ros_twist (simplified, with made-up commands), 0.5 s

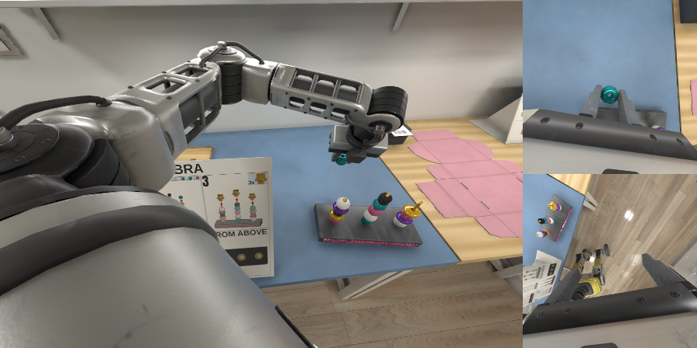R 346 -312 523, 0 0 -100, 0 -100 0, 110. L 525 159 164, 35 24 -91, 55 -84 0, 30. Base. Head 44 48. Camera 97 55 516, 48 47 -74, 70 -72 0

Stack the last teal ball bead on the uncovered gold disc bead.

right_twist: {linear: {x: 0.000, y: 0.000, z: 0.000}, angular: {x: 0.00, y: 0.00, z: 0.00}}
right_gripper: {position: 0.110}
left_twist: {linear: {x: 0.005, y: -0.238, z: 0.049}, angular: {x: 0.00, y: 0.00, z: -0.66}}
left_gripper: {position: 0.020}
cmd_vel: {linear: {x: 0.000, y: 0.000}, angular: {z: 0.000}}
head: {pan: 0.00, tilt: 0.00}
